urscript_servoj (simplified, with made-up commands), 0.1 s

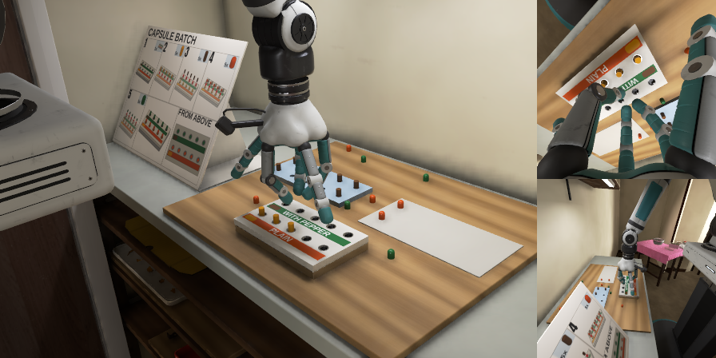R joints 0 33 124 -1 23 1, 477 2 80, 0 -1 -100, 100 0 0, 18, tips 0 -17 146, 110 -35 132, 10 14 146, -10 14 147, -107 -35 135. Torso joints 807. Base. Camera 2 -589 451, 53 74 -41, 79 -61 -8
servoj([-0.0086, 0.5715, 2.1720, -0.0175, 0.3987, 0.0232])
rq_move(226)
set_thumb([0.000, -0.017, 0.146])
set_index([0.110, -0.035, 0.132])
set_middle([0.010, 0.014, 0.146])
set_ring([-0.010, 0.014, 0.147])
set_little([-0.107, -0.035, 0.135])
set_torso([0.807])
set_base([0.000, 0.000, 0.0000])

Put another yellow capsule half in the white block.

servoj([-0.0902, 0.6670, 1.9724, -0.0110, 0.5025, 0.0978])
set_thumb([0.000, -0.017, 0.145])
set_index([0.112, -0.036, 0.130])
set_middle([0.010, 0.013, 0.147])
set_ring([-0.010, 0.014, 0.146])
set_little([-0.111, -0.036, 0.131])
set_base([0.000, 0.000, -0.0006])
